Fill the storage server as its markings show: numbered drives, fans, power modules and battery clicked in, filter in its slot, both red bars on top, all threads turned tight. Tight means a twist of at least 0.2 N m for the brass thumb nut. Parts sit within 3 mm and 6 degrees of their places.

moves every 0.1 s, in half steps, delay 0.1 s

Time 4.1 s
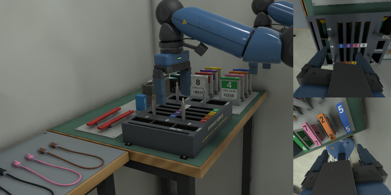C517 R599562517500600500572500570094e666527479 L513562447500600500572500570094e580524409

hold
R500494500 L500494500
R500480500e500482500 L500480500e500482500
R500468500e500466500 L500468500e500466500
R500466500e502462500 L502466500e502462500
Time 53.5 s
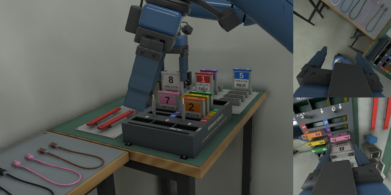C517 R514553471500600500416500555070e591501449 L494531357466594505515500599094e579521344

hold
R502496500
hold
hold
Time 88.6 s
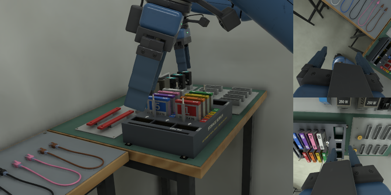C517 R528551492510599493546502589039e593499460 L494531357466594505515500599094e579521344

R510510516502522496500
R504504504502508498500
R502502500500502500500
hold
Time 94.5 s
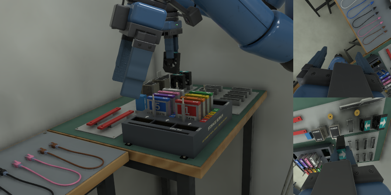C517 R520544520496600498554504584024e594509495 L488530364467594492474499596094e570521386

R510484400500500518500 L502506478500492500500
R506488394496500512500 L500506492
R504492392494500508500
R502494392494500504500
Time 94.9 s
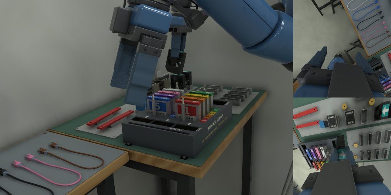C517 R522541497485599497553510584024e602515486 L488532361467594490470499595094e570521386

R502494392492500502500
R502494392492500502500
R502494390492498502500
R500492390492498500500
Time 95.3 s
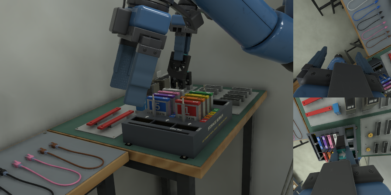C517 R522540473484598492553516584024e604516479 L488532361467594490470500595094e570521386

R500490392492500498500
R498492392492500496500
R498494392492498494500
R496492394494498492500
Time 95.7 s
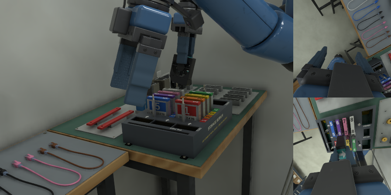C517 R522538449487598487553518583024e601514472 L488532361467594490470500595094e570521386

R496496396496500490500
R492510406502500482500
R488524422506498474500
R486530448508498474500
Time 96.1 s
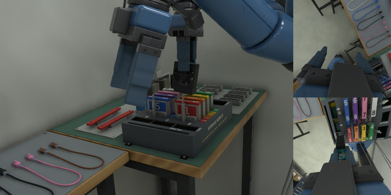C517 R521540428501599488554510583024e591507462 L488532361467594490470500595094e570521386

R486534470508498478500
R492552484506498486500
R500568492502500496500
R504560498
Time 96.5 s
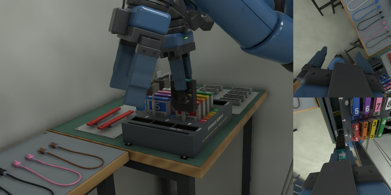C517 R519552423512599493554499584024e585503458 L488532361468594490470499595094e570521386

R502538500
R500516500
hold
hold
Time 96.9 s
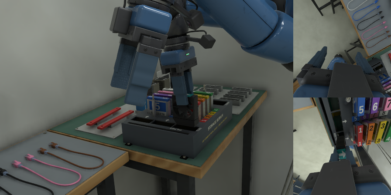C517 R519557423512599492554500584024e586503458 L488532361467594490470499595094e570521386

hold
hold
hold
R500498502
R500498502
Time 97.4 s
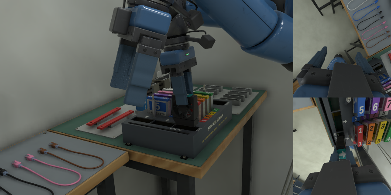C517 R519557424512599492554500584024e586503458 L488532361467594490470499595094e570521386

hold
hold
R500508500
R502516500
R502516500
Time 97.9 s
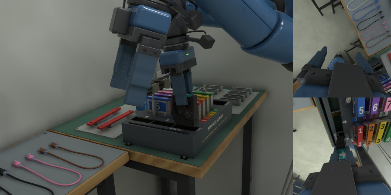C517 R519558424512599492554500584024e586503458 L488532361467594490470499595094e570521386

R502516500
R500520500
R500526500
R500534500
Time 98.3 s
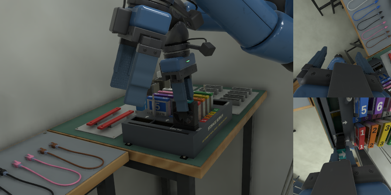C517 R519563424512599492554500584024e586503458 L488532361467594490470499595094e570521386

R502544502
R502544502
R502548502 L496502500
hold
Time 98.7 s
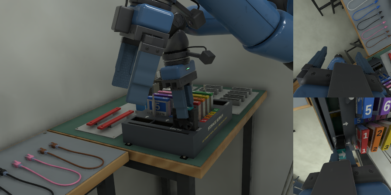C517 R519567424511599492554500584024e585503458 L489531361467594490470499595094e570521386

R502528500
hold
hold
R502520500
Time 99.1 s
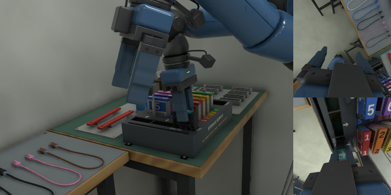C517 R519568424511599492554500584024e585502458 L489531361467594490470499595094e570521386

R500514500
R500508500
R500502500500500500510
R500502500500500500506
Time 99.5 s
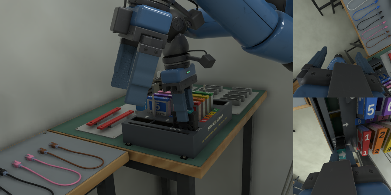C517 R519568424511599492554500584024e586503458 L488532361467594490470499595094e570522386

hold
hold
hold
R500498500
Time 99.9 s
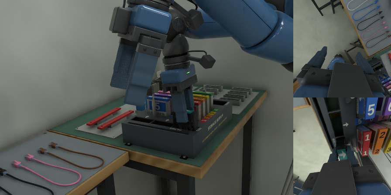C517 R519568424512599492554500584030e586503458 L488532361467594490470499595094e570522386

R500496500
R502486500
R502468500
R500440502
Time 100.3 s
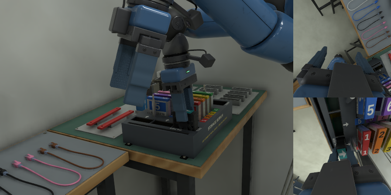C517 R519566424511599492554500584030e586504459 L488532361467594490470499595094e570521386

R500418510
R502416536502500500500
R504432566502500502509
R506468592500500504500
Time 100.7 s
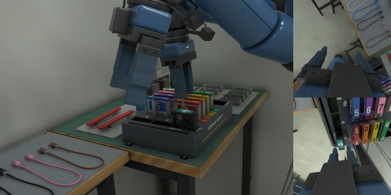C517 R519549429511599493554500584030e587505462 L488532361467594490470499595094e570521386

R508498608500500506500
R508514612502500506500
R506516612504500504500
R506518610
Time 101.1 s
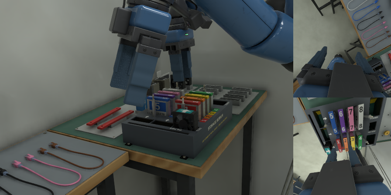C517 R520549452506600493554502584039e593510472 L488532361467594490470499595094e570521386

R506518610504500500500
R506516610
R506516608504500498500
R508518608504500500500
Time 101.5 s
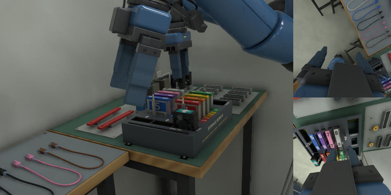C517 R522552476506600495554501584039e596512480 L488532361467594490470499595094e570521386

R506518610
R506516610502500502500
R506514608502500504500
R506516608504500504500
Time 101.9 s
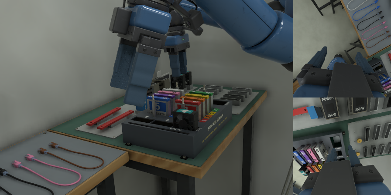C517 R523556501505600496554500584039e597512488 L488532361467594490470499595094e570521386

R506516608
R506516610502500502500
R506516610502500504500
R506516608504500504500
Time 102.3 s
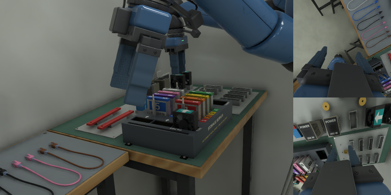C517 R524560525503600497554501584039e596510498 L488532361467594490470499595094e570521386

R506518606
R506516600504500502500
R504514588
R502514558502500502500
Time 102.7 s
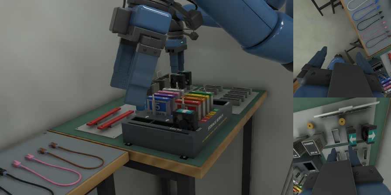C517 R526564548501600499554500584039e593505508 L488532361467594490470499595094e570521386

R502512530
R502506510
hold
R500500498
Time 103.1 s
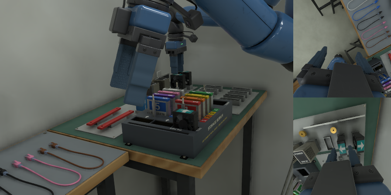C517 R526566554500600500554500584039e592504510 L488532361467594490470500595094e570521386

hold
hold
R500508500
R500518500500500502500
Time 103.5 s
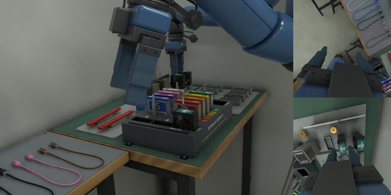C517 R526566554500600500554500584039e592504510 L488532361467594490470499595094e570521386

R500524500
R502530498
R500526500
R500520500500500500461
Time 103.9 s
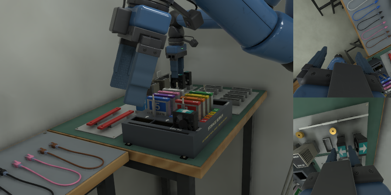C517 R526572554500600500554500584039e592504510 L488532361467594490470499595094e570521386

R500510500
hold
hold
hold
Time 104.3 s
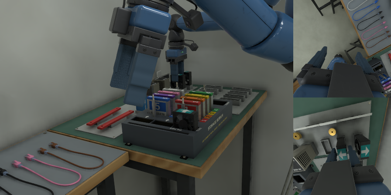C517 R526574554500600500554500584032e592504510 L488532361467594490470499595094e570521386

hold
R500496500
R500486500
R500470500
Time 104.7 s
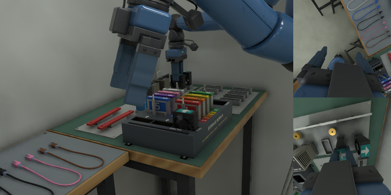C517 R526573554500600500554500584024e592504510 L488532361467594490470499595094e570521386

R500448494500496500500
R498428486500490500500
R494420464500474500500
R490422440500458500500
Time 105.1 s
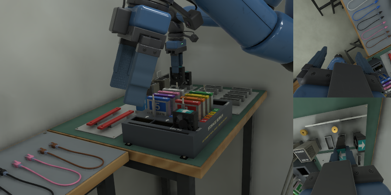C517 R525561552499600500549500587024e593505507 L488532361467594490470500595094e570521386

R486436420500442498500
R484452406500430498500
R482466400500426498500
R482478398500424500500
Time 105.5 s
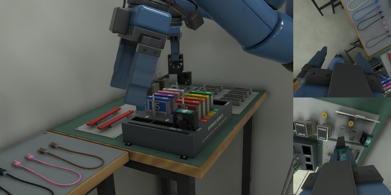C517 R522548534499600501505499600024e593508499 L488532361467594490470500595094e570521386

R482484396498422500500
R482488396500422500500
R484490398502424504500
R486490398502424508500
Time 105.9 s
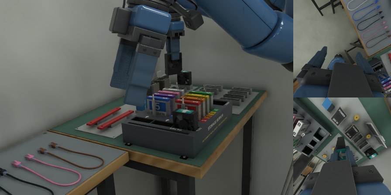C517 R518545511499600501448499585024e593510490 L488532361467594490470500595094e570521386

R486488398502424508500
R484488396502424506500
R482488398502424504500
R482488398504422502500
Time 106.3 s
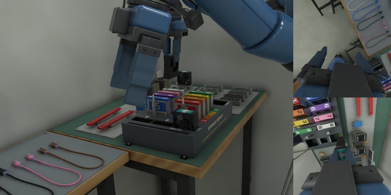C517 R515542488493600501410494542024e594511481 L488532361467594490470500595094e570521386

R482490398504422500500
R480490398502424498500
R478488398502424494500
R478488398504424492500
